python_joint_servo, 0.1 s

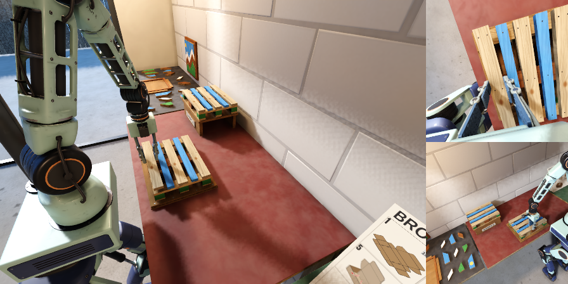R joints -27 16 26 138 -13 28 -27, 227 247 93, 0 1 -100, 100 0 0, 35. Torso joints 352. Base. Camera 219 -451 630, 31 75 -59, 92 -39 -1
arm.servo_j([-0.475, 0.273, 0.445, 2.411, -0.229, 0.489, -0.467])
arm.gripper.move(0.035)
torso.move(0.352)
base.move(0.000, 0.000, 0.000)

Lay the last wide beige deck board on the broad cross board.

arm.servo_j([-0.498, 0.303, 0.423, 2.417, -0.260, 0.456, -0.432])
arm.gripper.move(0.000)
